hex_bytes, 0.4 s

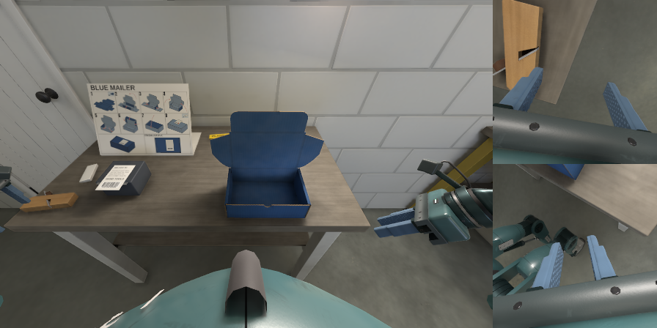R 311 372 193, -49 85 19, 68 24 69, 33. L -658 431 262, 1 100 1, 14 0 -99, 81. Base. Head 0 43. Camera 1351, 0 68 73, 100 0 0

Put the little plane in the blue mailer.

800800800800800800B24800800800800800800439BD69D87EB800800
